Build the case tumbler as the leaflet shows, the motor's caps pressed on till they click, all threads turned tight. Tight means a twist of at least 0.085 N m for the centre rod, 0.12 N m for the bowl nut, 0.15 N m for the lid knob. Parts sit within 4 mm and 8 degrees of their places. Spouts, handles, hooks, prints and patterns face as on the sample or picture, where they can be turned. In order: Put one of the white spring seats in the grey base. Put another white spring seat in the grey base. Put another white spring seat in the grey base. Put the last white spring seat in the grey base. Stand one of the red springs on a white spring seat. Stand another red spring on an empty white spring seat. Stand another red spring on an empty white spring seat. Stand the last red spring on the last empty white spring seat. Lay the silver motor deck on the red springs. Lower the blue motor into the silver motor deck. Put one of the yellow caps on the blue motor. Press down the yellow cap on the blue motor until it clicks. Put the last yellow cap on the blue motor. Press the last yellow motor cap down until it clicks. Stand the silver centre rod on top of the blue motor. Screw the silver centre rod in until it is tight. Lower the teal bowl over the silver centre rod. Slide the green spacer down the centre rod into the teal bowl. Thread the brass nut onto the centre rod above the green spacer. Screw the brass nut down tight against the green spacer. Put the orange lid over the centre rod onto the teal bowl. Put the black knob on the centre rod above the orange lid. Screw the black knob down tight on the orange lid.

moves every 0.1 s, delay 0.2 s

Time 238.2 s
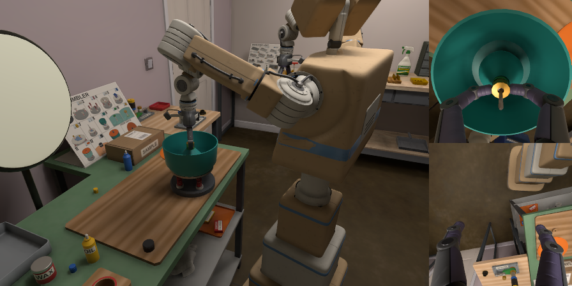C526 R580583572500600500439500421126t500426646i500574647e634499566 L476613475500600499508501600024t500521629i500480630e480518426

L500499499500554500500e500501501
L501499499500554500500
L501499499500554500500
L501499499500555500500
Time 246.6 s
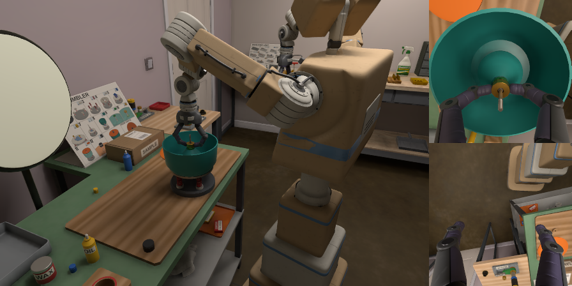C526 R580583572500600500439500421126t500426646i500574647e634499566 L476614475500600500597500476025t500521630i500480631e482514427

hold
Lt500498499i500504499
Lt500499500i500501500
Lt500501500i500499500
L501499498500497500500t500503500i500497500
L501499498500478500500
L500499499500457500500
L500499499501447500500i500499500
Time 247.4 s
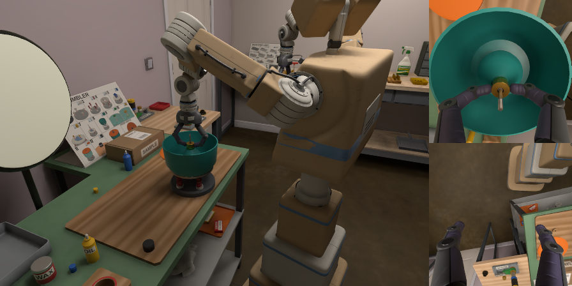C526 R580583572500600500439500421126t500426646i500574647e634499566 L476614475500600500599500490030t500524630i500477631e482515427

L501499499501445500500
L501499499500446500500
L500498499500446500500
L501499499500445500500
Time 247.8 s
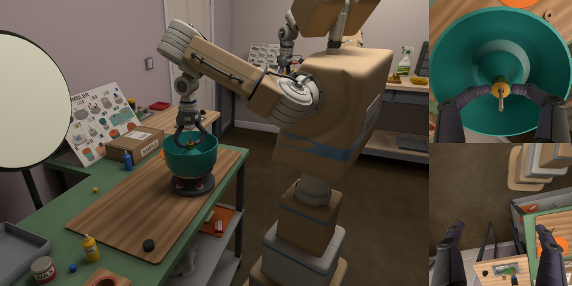C526 R580583572500600500439500421126t500426646i500574647e634499566 L476614475500600500576500565031t500525630i500477631e479519425

L501499499500445500500
L501499499500446500500
L501499498500446500500
L501499498500446500500e498506500
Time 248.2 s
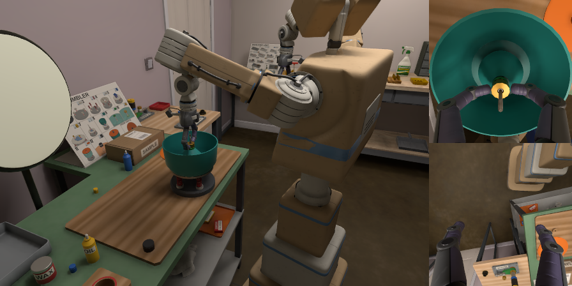C526 R580583572500600500439500421126t500426646i500574647e634499566 L476614475500600500503500600031t500525630i500477631e477523425

L500499499500446500500e500501501
L500499499500446500500e501499502
L501499499500444500500
L501499498500446500500e501500502
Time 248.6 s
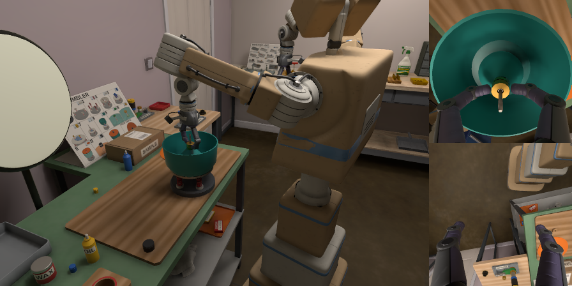C526 R580583572500600500439500421126t500426646i500574647e634499566 L476614475500600500429500571031t500525630i500477631e476524424

L500499498500446500500
L501498499500445501500e500501502
L501499499500445500500e500501502
L501499499500445500500e501499502
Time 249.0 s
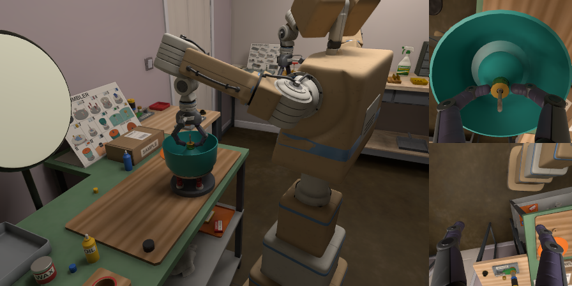C526 R580583572500600500439500421126t500426646i500574647e634499566 L476614475500600500400500497031t500525630i500477631e476525424

L501499498500445500500e501499501
L501498498501446500500
L500499498501445500500e501498501
L500499498500445500500
